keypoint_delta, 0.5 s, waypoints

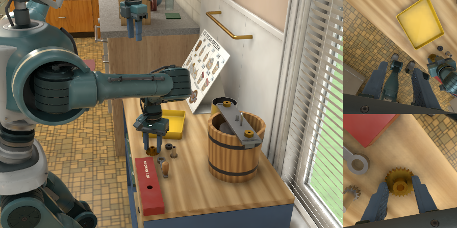R -62 765 1198, -1 100 1, -94 -1 34, 38. L -133 407 1406, 1 100 0, 63 0 -78, 40. Base. Camera 786, 0 46 89, 100 -1 0

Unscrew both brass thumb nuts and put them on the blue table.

R583338501486499477517499523 L500500500
